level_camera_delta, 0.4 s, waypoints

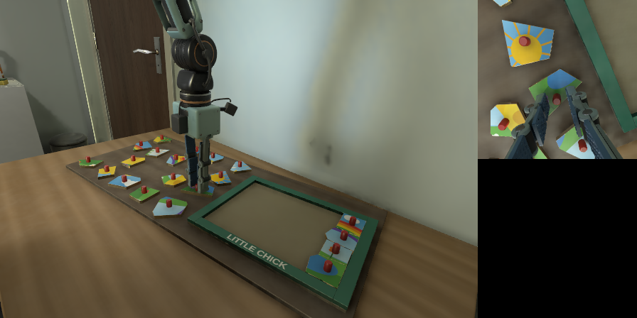R -85 297 532, 0 100 0, 67 0 -74, 28. Base. Camera 1061, 2 41 91, 100 -4 0

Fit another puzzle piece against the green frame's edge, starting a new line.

R500500500500500500473 B500500500
